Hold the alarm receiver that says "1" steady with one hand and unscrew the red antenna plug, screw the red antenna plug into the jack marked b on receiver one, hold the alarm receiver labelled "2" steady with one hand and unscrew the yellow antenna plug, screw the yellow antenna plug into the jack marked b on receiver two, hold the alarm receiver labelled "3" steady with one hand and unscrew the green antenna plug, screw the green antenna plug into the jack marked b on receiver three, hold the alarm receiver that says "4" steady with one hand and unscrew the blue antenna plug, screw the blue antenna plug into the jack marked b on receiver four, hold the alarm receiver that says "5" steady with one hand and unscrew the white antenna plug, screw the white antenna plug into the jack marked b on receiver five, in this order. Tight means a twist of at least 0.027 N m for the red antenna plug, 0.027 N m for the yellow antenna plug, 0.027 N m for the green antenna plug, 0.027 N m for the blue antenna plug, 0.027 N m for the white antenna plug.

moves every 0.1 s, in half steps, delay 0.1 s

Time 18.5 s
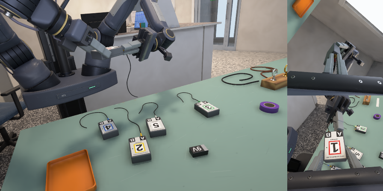C523 R467522386549566557575500434054e374457392 L481522396434500425538414466007e499463489

hold
hold
L500498502490500490500
L500498502460500456500
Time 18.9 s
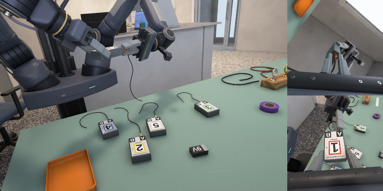C523 R467522386550566556575500434054e374457392 L481522396434501425537413467014e499463489

L498500502432500424500
L496498500420500410500
L496498500418500406500
L498498500420500408500
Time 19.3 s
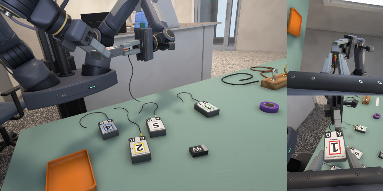C523 R467522386550566556575500434054e374457392 L481522396434500425486402513014e500465490

L498500502418500406500
L498500502420500408500
L498498502418500408500
L498498500418500408500
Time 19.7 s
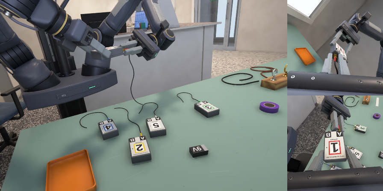C523 R467522386550566556575500434054e374457392 L481522396434500425433454559014e502466493

L498498500418500408500
L498498500420500408500
L498498502418500406500
L498500502418500406500
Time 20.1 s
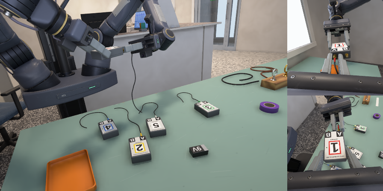C523 R467522386550566556575500434054e374457392 L481522396434500425432540561014e504468495

L498500502418500406500
L498498500420500408500e516518516
L496498500418500406500
L498498502420500408500
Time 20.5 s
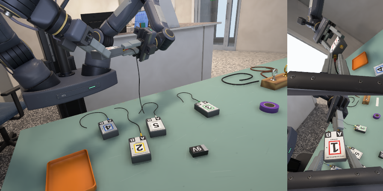C523 R467522386550566556575500434054e374457392 L481522396434500425481597517014e507471498

L498498502418500406500
L498498500420502408500
L498498500418500406500
L496498502418500408500
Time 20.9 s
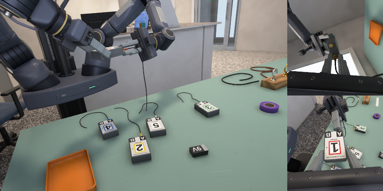C523 R467522386550566556575500434054e374457392 L481522396433500425545580460014e509474502

L498500502422500412500
L498500502430500420500
L498498500448500440486
L496498500472500468500
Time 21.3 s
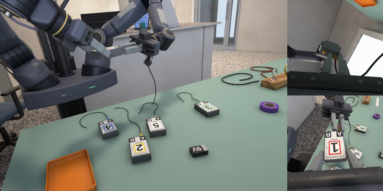C523 R467522386550566556575500434054e374457392 L481522396433500425574512434014e512479505

L498498500
L498498502498500498500
hold
L498498502500500500500
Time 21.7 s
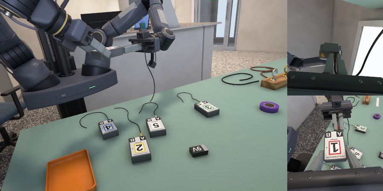C523 R467522386549566556575500434054e374457392 L481522396433500425575500433007e512479505

hold
hold
hold
L496498502532500538500
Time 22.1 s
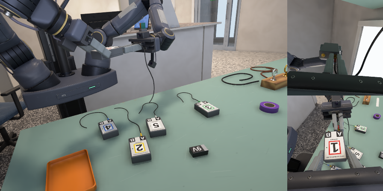C523 R467522386549566556575500434054e374457392 L481522396434500425575500434007e512479505

L496498502566500574500
L498498502580500590500
L498498502580500590500
L498498502580500590500
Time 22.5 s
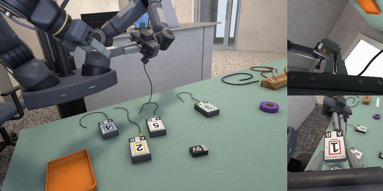C523 R467522386549566556575500434054e374457392 L481522396434500425558564449007e509474502

L498498502580500592500
L498498500580500592500
L498498502580500592500
L498498502580500592500
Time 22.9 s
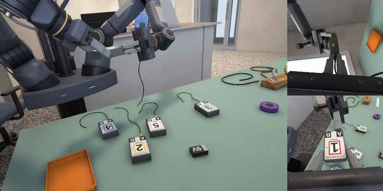C523 R467522386549566556575500434054e374457392 L481522396434500425499600501007e507471498

L498498502580500592500
L498500502582500592500
L498498502582500594500
L498498502582500592500
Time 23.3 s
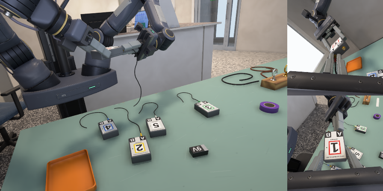C523 R467522386549566556575500434054e374457392 L481522396434500425441561552007e504468496

L498498502580500592500
L498498502580500592500
L498500502580500590500
L498498502580500592500
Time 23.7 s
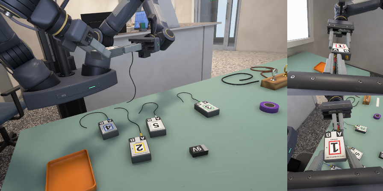C523 R467522386549566556575500434054e374457392 L481522396434500425427477565007e502466493

L498498502582500594500
L498498502582500594500
L498498502582500592500
L498498504580500592500
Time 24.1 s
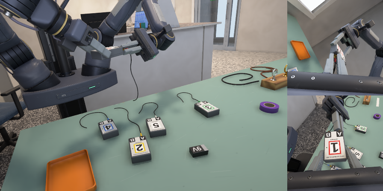C523 R467522386549566556575500434054e374457392 L481522396434500425468410529007e501465491

L498498504580500592500
L500500504570502580500
L500498502558502566500
L500498502536500538500
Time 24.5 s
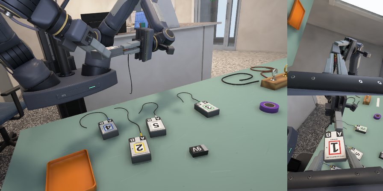C523 R467522387549566557575500434054e374457392 L481522396433500425527407476007e499464489

L498498502514500514500
hold
hold
hold
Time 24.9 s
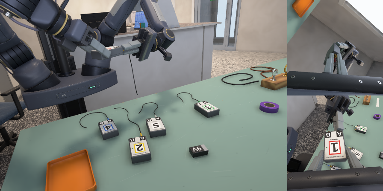C523 R467522386549566557575500434054e374457392 L481522396434500425538414466007e499464489

L500498504498500498510
L498498504498500498507
hold
L498498502500500500500
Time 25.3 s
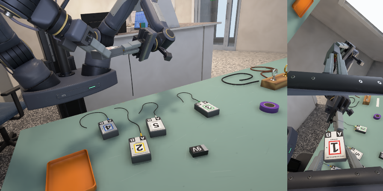C523 R467522387549566557575500434054e374457392 L481522396434500425538414467007e499464489

hold
hold
L498500502488500486500
L498500502458500450500
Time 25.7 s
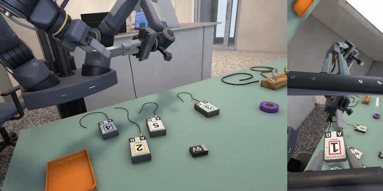C523 R467522386550566556575500434054e374457392 L481522396434500425537413467014e499464489

L498498500430500420500
L498498500420500410500
L498500502418500408500
L498498502420500408500
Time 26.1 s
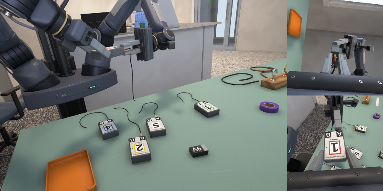C523 R467522386550566556575500434054e374457392 L481522396434500425484402514014e501465491

L498498502418500406500
L498498500418500408500
L498498500418500408500
L498500502420500408500
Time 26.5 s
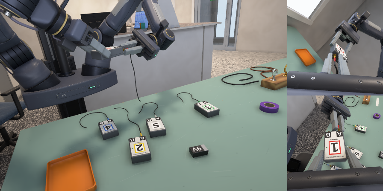C523 R467522386550566556575500434054e374457392 L481522396434500425433456560014e502466493

L498500502420500408500
L498498500420500408500
L498498500418500406500
L498498502418500406500
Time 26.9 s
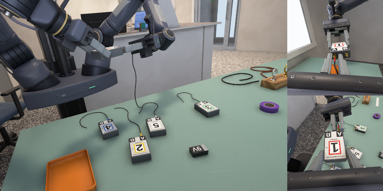C523 R467522386550566556575500434054e374457392 L481522396434500425433543560014e504468495

L498498502420500408500
L498498500420500408500
L498498500418500406500
L498498502418502408500
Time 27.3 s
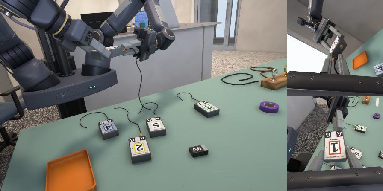C523 R467522386550566556575500434054e374457392 L481522396434500425483597516014e506470498

L496500502418502406500
L498498500418500408500
L498498500420500408500
L498498502418500406500
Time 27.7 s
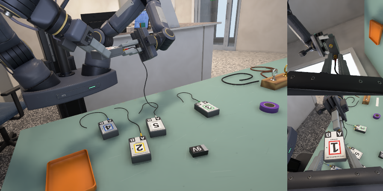C523 R467522386550566556575500434054e374457392 L481522396433500425546578458014e509474501

L498498502424500414500
L498498502432500422500
L498500500448498442486
L498500502472500470500
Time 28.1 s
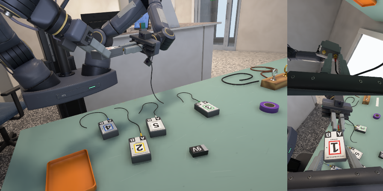C523 R467522386550566556575500434054e374457392 L481522396433500425574511434014e512478505

L498498502492500490500
hold
L496498500
hold
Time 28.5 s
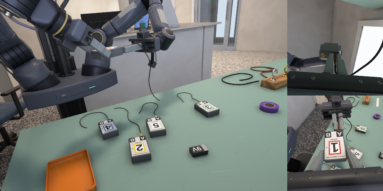C523 R467522386549566556575500434054e374457392 L481522396434500425575500434007e512478505

hold
hold
L498498502506500506500
L498498502532500538500
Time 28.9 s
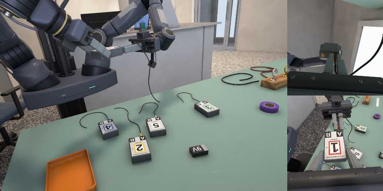C523 R467522386549566556575500434054e374457392 L481522396434500425575501434007e512478505

L496498502562500572500
L496498500578500588500
L496498500582500592500
L498498500582500592500
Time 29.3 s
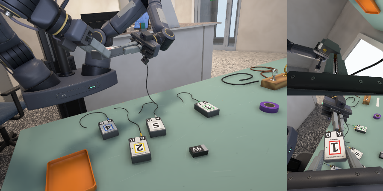C523 R467522386549566556575500434054e374457392 L481522396434500425558564449007e509474502

L498498502580500590500
L498498502580500592500
L496498502580500592500
L498498500580500592500
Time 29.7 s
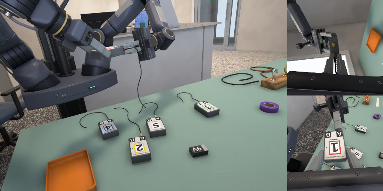C523 R467522386549566556575500434054e374457392 L481522396434500425500600500007e506471498

L498498500582500594500
L498500502582500594500
L498498502582500594500
L498498502580500592500
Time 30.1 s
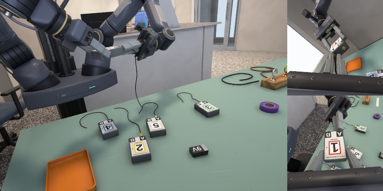C523 R467522386549566556575500434054e374457392 L481522396434500425441562552007e504468495

L498498502582500592500
L498498502580500590500
L498498502580500590500
L498500502580500592500
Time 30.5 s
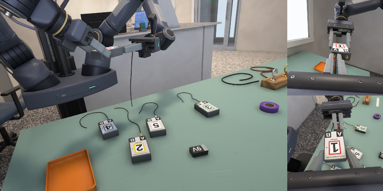C523 R467522386549566556575500434054e374457392 L481522396434500425427476565007e502466493

L498500502580500592500
L498498502580500590500
L498498502580500590500
L498498502580500590500
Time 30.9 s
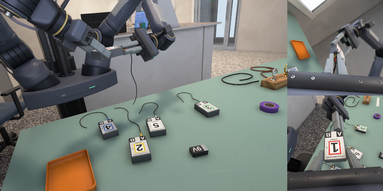C523 R467522386549566556575500434054e374457392 L481522396434500425468410528007e500465491

L498498502580500590500
L500498504572500582500
L500498504556500564500
L500500502534500538500
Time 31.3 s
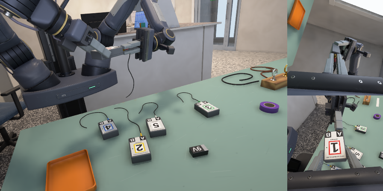C523 R467522386549566556575500434054e374457392 L481522396434500425528407476007e499464489

L498498502
L498498502502500502500
hold
hold
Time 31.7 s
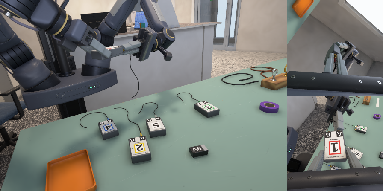C523 R467522386549566556575500434054e374457392 L481522396434500425538414467007e499464489

L500498502500500500510
L498498504500500500507
hold
hold
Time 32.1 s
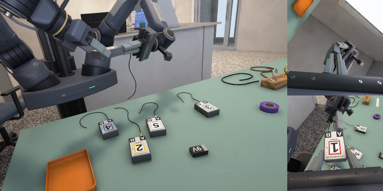C523 R467522386549566557575500434054e374457392 L481522396434500425538414466007e499463489

hold
hold
L498500500490500488500
L498500500460500454500
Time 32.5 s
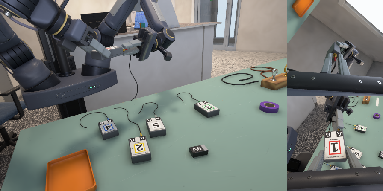C523 R467522386550566556575500434054e374457392 L481522397434500425537413467014e499463489

L498498500434500424500
L498498502422500410500
L498498502420500408500
L498498502418500406500
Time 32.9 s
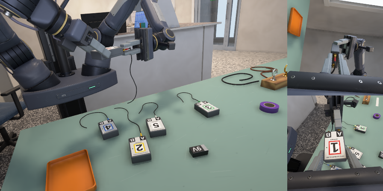C523 R467522386550566556575500434054e374457392 L481522397434500425485402513014e500464491

L498500500418500408500
L498500500418502408500
L498498500418500406500
L498498502418500406500
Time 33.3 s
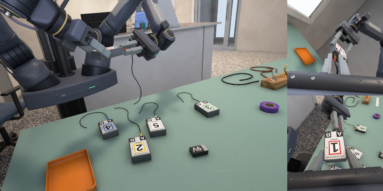C523 R467522386550566556575500434054e374457392 L481522396433500425433455559014e502466493

L498498502420500408500
L498498500418500408500
L498498500420500408500
L498498502418500406500
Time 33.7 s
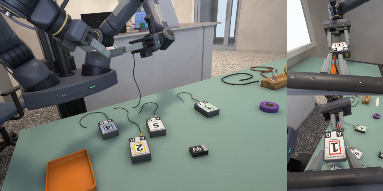C523 R467522386550566556575500434054e374457392 L481522396434500425432541560014e504468495

L498498502420500408500
L496500502418500406500
L498500500420500408500
L498498500420500410500
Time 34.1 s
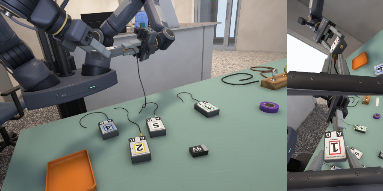C523 R467522386550566556575500434054e374457392 L481522396434500425482597516014e506470498

L498498500420500408500
L496498502418500406500
L496498502420500408500
L498498502420500406500
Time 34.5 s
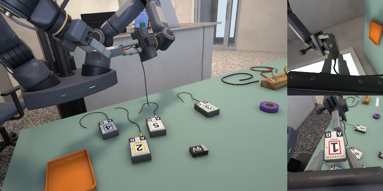C523 R467522386550566556575500434054e374457392 L481522396434500425545580460014e509474501

L498498500422500410500
L498498500432500422500
L498500502446500440486
L498498502470500466500
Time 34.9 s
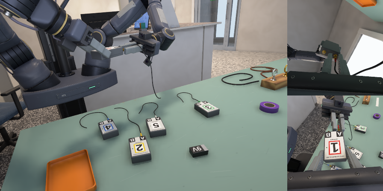C523 R467522386550566556575500434054e374457392 L481522396434500425574513434014e511478504

hold
hold
hold
hold
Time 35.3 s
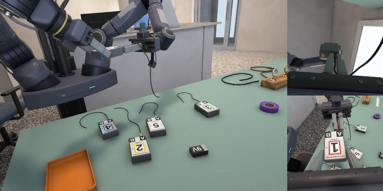C523 R467522386549566556575500434054e374457392 L481522396434500425575500434007e512478505

hold
hold
hold
L496498502534500538500
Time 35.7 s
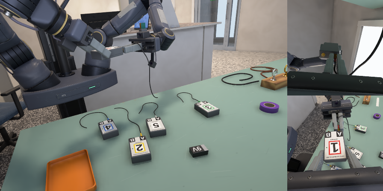C523 R467522386549566556575500434054e374457392 L481522396434500425575500434007e512478505

L496498502566500574500
L496498500580500590500
L496500500580502590500
L498498502580502592500
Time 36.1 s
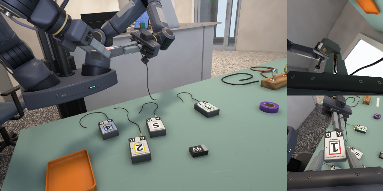C523 R467522386549566556575500434054e374457392 L481522396434500425558564449007e509474501

L498498502580500592500
L496498502580500592500
L496498500580500592500
L498498500580500590500
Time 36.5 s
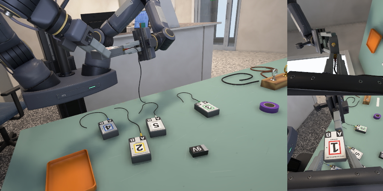C523 R467522386549566556575500434054e374457392 L481522396434500425500600500007e506470498

L498498502582500594500
L496498502580500592500
L498498502580500590500
L498498502580500592500
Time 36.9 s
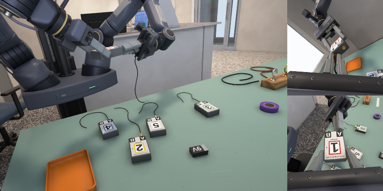C523 R467522386549566556575500434054e374457392 L481522396434500425441561553007e504468495

L498498502580500592500
L498498502582500594500
L498498502582500594500
L498498502580500592500
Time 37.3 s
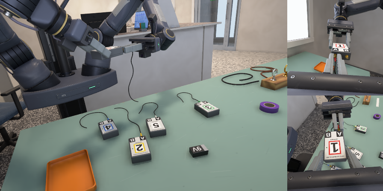C523 R467522386550566556575500434054e374457392 L481522396434500425427477565007e502466493

L498498502582500592500
L500498502582500592500
L500498504582500592500
L500500504580500590500
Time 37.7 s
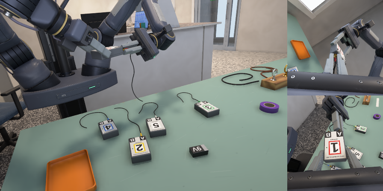C523 R467522386550566556575500434054e374457392 L481522396434500425468410529007e500465491

L500498504580500592500
L498498502570500580500
L498498502558500564500
L498498502534500538500
